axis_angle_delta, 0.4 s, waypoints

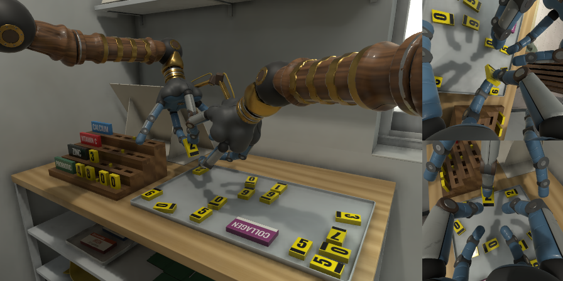R 646 -143 147, 46 64 -61, 32 -76 -56, 56, tips 0 -38 178, 38 0 178, 0 38 178, -38 0 178. L 686 -69 151, -44 -37 -82, -51 -65 56, 7, tips 0 15 178, 132 0 168, 0 -12 178, -133 0 168. Base. Camera -33 -386 377, 91 32 -28, 32 -95 -2

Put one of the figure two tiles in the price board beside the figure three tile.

right position: -0.9 -1.0 0.6; rotation: 0.63 0.31 0.71 0.1; gripper: 5.7; thumb: 0.0 -0.1 0.1; index: 0.1 -0.1 0.1; middle: 0.0 0.1 0.1; ring: -0.1 0.0 0.1
left position: -0.5 3.0 0.5; rotation: 0.31 -0.94 -0.10 13.0; gripper: 0.0; thumb: 0.0 -0.6 -0.3; index: -1.2 0.0 0.7; middle: 0.0 0.8 -0.5; ring: 1.2 0.0 0.7
base: 0.0 0.0 0.0
